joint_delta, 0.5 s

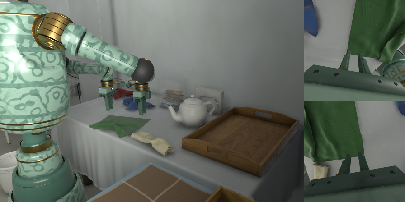R joints 60 37 -77 90 92 -97 -29, 470 -197 53, -2 1 -100, 93 36 -1, 24. L joints 58 9 -81 88 87 -110 42, 403 -11 59, 0 0 -100, -93 -37 0, 24. Torso joints 346. Base. Camera -338 -1048 495, 68 66 -31, 68 -73 -5

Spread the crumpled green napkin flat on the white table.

R477469502435457544441500 L472487497444442553454500 B500500500
